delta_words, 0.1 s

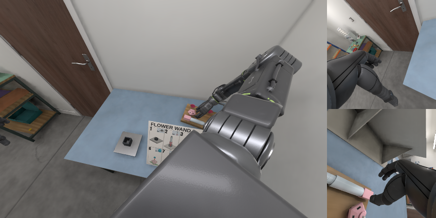R 242 602 437, -29 92 27, -66 1 -75, 47, tips 13 9 105, 20 69 105, 5 69 105, -9 34 56, -18 33 50. L -506 317 159, 0 100 0, 70 0 -71, 81, tips 13 10 103, 18 -89 104, 3 -90 105, -11 -90 102, -24 -88 86. Base. Head -44 51. Camera 742, 0 78 62, 100 0 0

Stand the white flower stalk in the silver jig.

R right 30 down 38 near 4 tipnear 1 ccw 14 tipright 1 close 1t500500500i500500500m500500500r500500500l500499500 L right 0 tipaway 0 B500500500
